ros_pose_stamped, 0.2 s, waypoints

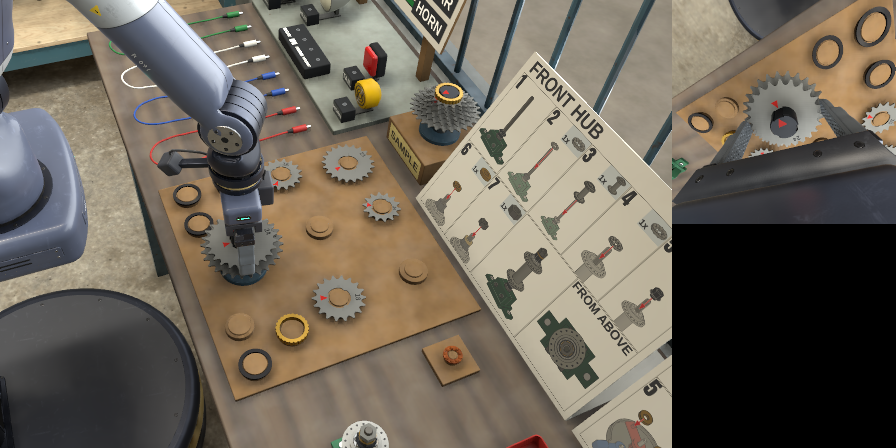R 370 -190 73, 0 0 -100, 18 98 0, 99. Base. Camera 213 -766 828, 30 56 -77, 92 -40 7
pose: {position: {x: 0.3696, y: -0.1899, z: 0.0734}, orientation: {x: 0.092, y: 0.996, z: 0.002, w: 0.001}}
gripper: {position: 0.0995}
base: {forward: 0.0000, left: 0.0000, turn_left: 0.000}

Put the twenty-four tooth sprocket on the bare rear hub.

pose: {position: {x: 0.3692, y: -0.1901, z: 0.0681}, orientation: {x: 0.092, y: 0.996, z: 0.001, w: 0.000}}
gripper: {position: 0.0879}
